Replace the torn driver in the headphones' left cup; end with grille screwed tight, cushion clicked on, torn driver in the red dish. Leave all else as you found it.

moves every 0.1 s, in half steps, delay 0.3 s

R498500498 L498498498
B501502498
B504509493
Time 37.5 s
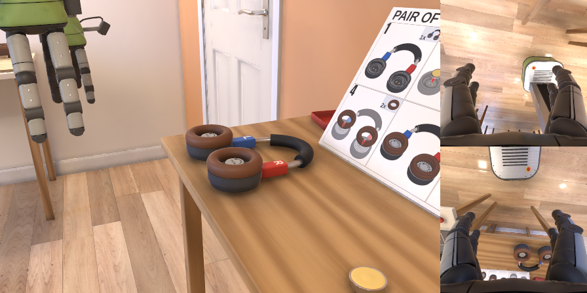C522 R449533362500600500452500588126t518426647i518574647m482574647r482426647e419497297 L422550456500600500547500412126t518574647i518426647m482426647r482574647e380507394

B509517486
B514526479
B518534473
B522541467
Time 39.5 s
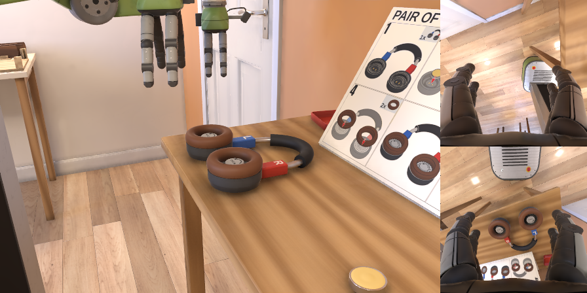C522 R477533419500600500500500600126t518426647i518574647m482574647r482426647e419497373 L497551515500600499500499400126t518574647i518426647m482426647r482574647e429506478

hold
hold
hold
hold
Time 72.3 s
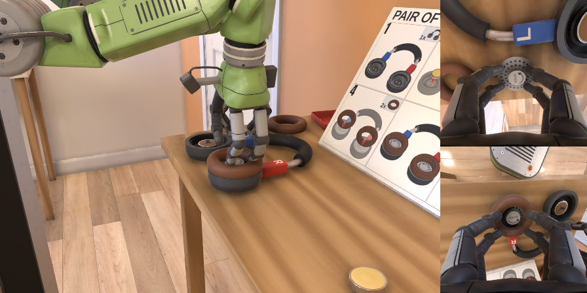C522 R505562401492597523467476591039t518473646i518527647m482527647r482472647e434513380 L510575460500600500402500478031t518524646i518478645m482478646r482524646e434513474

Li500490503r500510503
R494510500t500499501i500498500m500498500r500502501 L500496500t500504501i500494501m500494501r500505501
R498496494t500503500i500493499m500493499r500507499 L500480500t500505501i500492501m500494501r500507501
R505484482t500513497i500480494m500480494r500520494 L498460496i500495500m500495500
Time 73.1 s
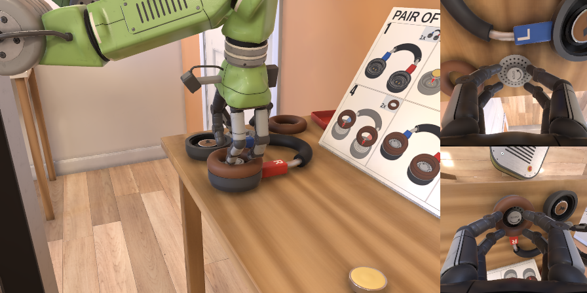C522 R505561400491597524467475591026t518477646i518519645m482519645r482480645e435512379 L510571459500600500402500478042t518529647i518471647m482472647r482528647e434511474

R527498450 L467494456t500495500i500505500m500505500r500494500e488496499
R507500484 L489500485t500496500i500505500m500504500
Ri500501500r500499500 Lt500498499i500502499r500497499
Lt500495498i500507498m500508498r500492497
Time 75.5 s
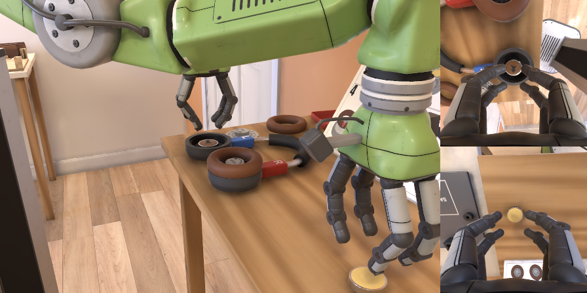C522 R540564338500600500465499594037t518473647i518527647m482527647r482474647e467508362 L492561435500600500402500478024t518520646i518480646m482481647r482520647e426507474

R498512504 L498512502
R498524508 L498528502
R498534508 L498536502
R498538504 L498538500
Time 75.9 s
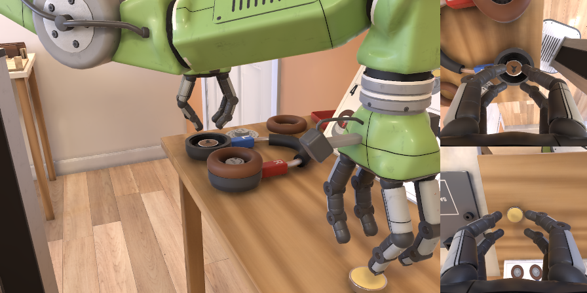C522 R540564338500600500465500594037t518473647i518527647m482527647r482474647e467508362 L492562435500600500402500478024t518520646i518480646m482481647r482520647e426507474

R498532502 L498532500
R498522500 L498522500
R498512500 L498512502
Li500498501m500498501
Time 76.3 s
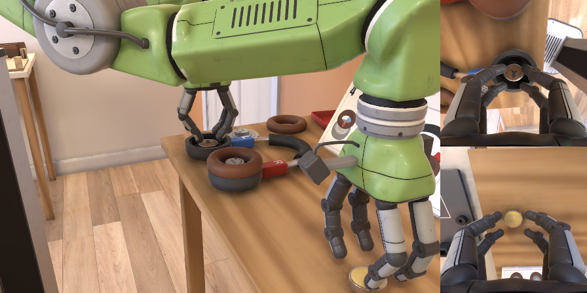C522 R539572339500600500465499594037t518473647i518527647m482527647r482474647e466510363 L492569435499600500402499478024t518520646i518480646m482481647r482520647e426509474

Li500497501m500497501
L496506502500500500500t500502501
Lm500496501
Rt500502500i500497500m500497500r500503500 Li500499501m500497501r500499501
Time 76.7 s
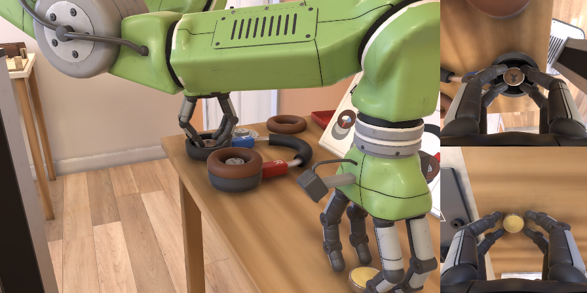C522 R539575339500600500465500594037t518473647i518527647m482527647r482474647e466510363 L492571434500600500402500478021t518519646i518482646m482482646r482519646e426510474

Rt500505500i500494500m500494500r500506500 Li500503501m500498501r500496501
Rt500505500 Lr500501501
Rt500505500i500494500m500494500r500506500 Lt501500500i500500501m500500501r500499500
Rt500505500i500494500m500494500r500506500 Lt500497499i500505498m500505498r500494498
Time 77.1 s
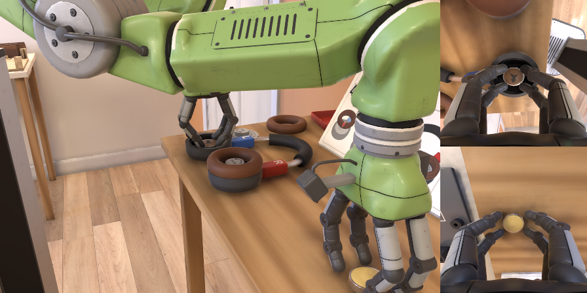C522 R539575339500600500465500594033t518476647i518524647m482524647r482476647e466510363 L492571434500600500402500478020t518518646i518482646m482482646r482518646e426510474

Rt500505500i500494500m500494500r500506500 Lt500494498i500507497m500507497r500491497
Rt500505500i500497500m500497500r500501500
Rt500503499i500494498m500495498r500506498 Lt500496499m500505499r500493498
Rt500506497i500489495m500489495r500511495
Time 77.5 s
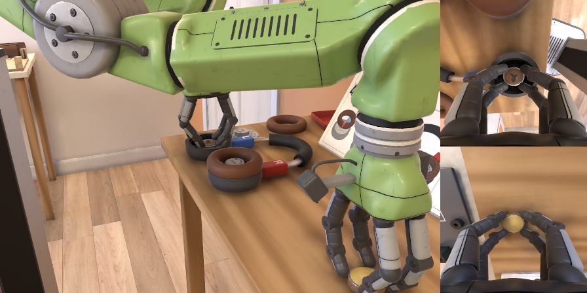C522 R539575339500600500465500594022t518481647i518519647m482519647r482481647e466510363 L492571434500600500402500478018t518517646i518484646m482483646r482517646e426510474

Rt500509496i500485494m500485494r500515494
R498498502t500507497i500489496m500490496r500511496 L498504502
R498490502t500502499i500493498m500494498r500507498 L498496502
R498476502t500502499i500492497m500493497r500509497 L498486502
R498448502t500503499i500490496m500492497r500510496 L498472502i500506498m500506498
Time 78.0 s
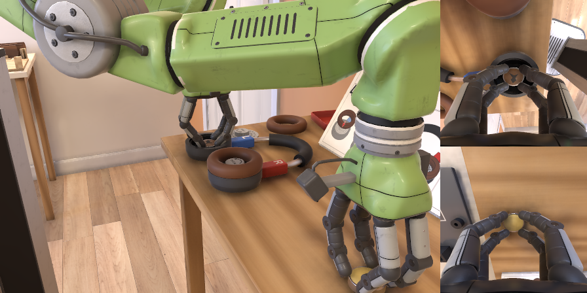C522 R540575339500600500465500594014t519485645i518516646m482515646r482485646e466510363 L492571434500600500402500478016t518516646i518484646m482484646r482516646e426510474

R493428510t500505499i500489496m500491497r500512496 L500460502t500498499i500507498m500506498r500492497
R480430537t499505498r500512495 L511448511500504500500t500497499i500508497m500507497r500491497
R466444568 L529440520500508500500t500496498i500510496m500508497r500489496
R457468588m500491496 L542454529500520500500t500495498m500509496
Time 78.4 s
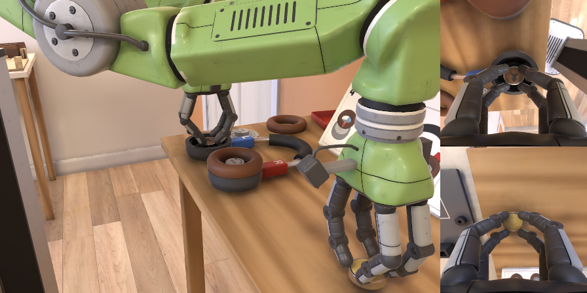C522 R539567340500600500465500594013t519486645i518515646m482513645r482484646e465508363 L492567434500600500402500478014t518514645i518485646m482486645r482516646e426508474

R454490595e451518541 L550478531500532500500
R452500599e450520539 L554494531500538500500
R452500601e450512535 L554498529500538500500
R450500601e450506533 L552498529502538500500
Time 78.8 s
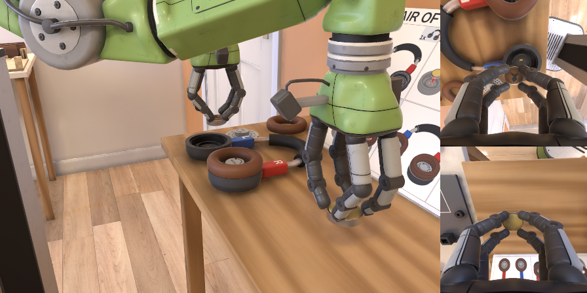C522 R533558352501600500465501594013t519486645i518515646m482513645r482484646e459509369 L498558438500600500401500486013t519514645i518485646m482486645r482516646e429505473

R450502601e452504529 L550498531502538498500
R450500599500498502500e456504525 L552498531500538498500
R450500599e461502522 L552498531500540498500
R450500601e463500518 L552498531500540498500
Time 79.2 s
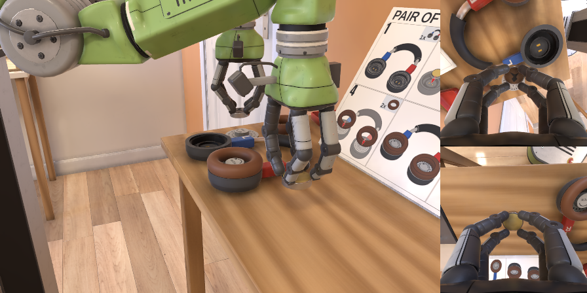C522 R523558373501600500465501594013t519486645i518515646m482513645r482484646e447512377 L510557445499600500401499514013t519514645i518485645m482486645r482516646e438506471

R450500601e467496516 L552500531500538500500
R450500599e473498514 L552498529500538500500e528498500
R450500599 L552498529500538498500
R450500599504498502500 L552498529500538498500
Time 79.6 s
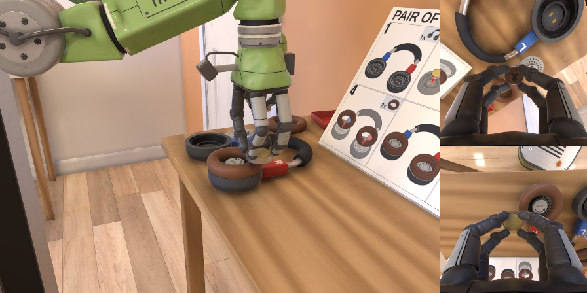C522 R512558394501600499464502593013t519486645i518515646m482513645r482484646e438513382 L521557452500600500409500542013t519514645i518485645m482486645r482516646e448507470

R450502599 L552498531502538498500
R452504597 L552498531502540498500
R454506591 L552498529500540498500
R466516566502500500500 L552498529500538498500
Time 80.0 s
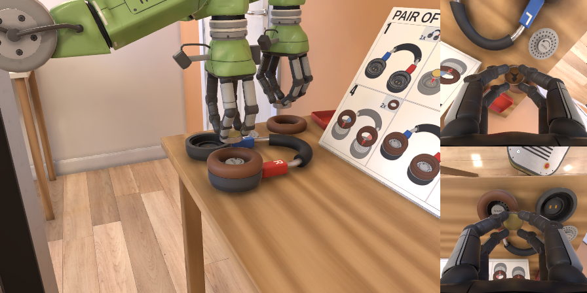C522 R502558415500600499464501593013t519486645i518515646m482513645r482484646e433512385 L533557458499600499425500566013t519514645i518485645m482486645r482516646e458506471

R480524537 L552498529500538498500
R489520515 L552496529500538498500
L552498529500538498500
L556504531500532498500
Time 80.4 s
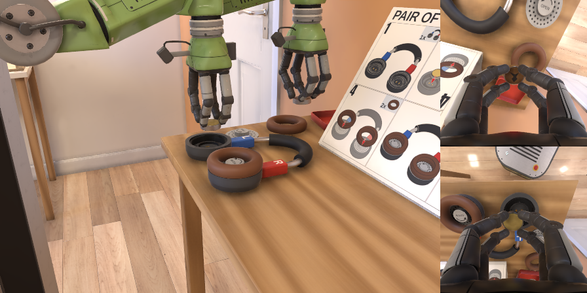C522 R492560434500600499464501593013t519486645i518515646m482513645r482484646e432512388 L546557466500600500450500587013t519514645i518485645m482486645r482516646e471503473

L556510531500524498500
L541522522502514498500
L521532511
L506524504
